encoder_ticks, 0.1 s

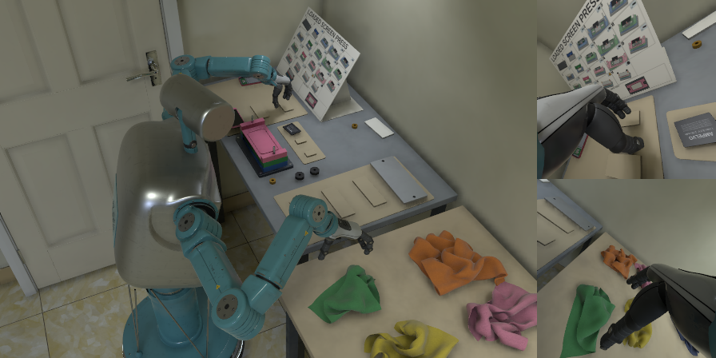R joints 140 84 -92 123 87 -86 39, 474 -370 194, 0 0 -100, 100 0 0, 96, tips 15 -12 123, 21 106 124, 4 106 125. L joints 108 84 -82 114 59 -85 69, 521 481 84, 1 0 -100, -76 -65 -1, 50, tips 15 -14 125, 21 -79 125, 4 -80 126. Torso joints 155. Base. Camera 98 -1243 1318, 15 72 -68, 97 -23 -2
3641,3002,1004,3443,3040,1069,2489,96,15,-12,123,21,106,124,4,106,125,3274,3006,1110,3344,2719,1083,2836,50,15,-14,125,21,-79,125,4,-80,126,155,0,0,2048

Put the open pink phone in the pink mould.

3641,3002,1004,3443,3039,1068,2489,96,15,-12,123,21,106,124,4,106,125,3254,3032,1117,3275,2699,1079,2855,51,15,-14,125,21,-80,125,5,-80,126,155,0,0,2048
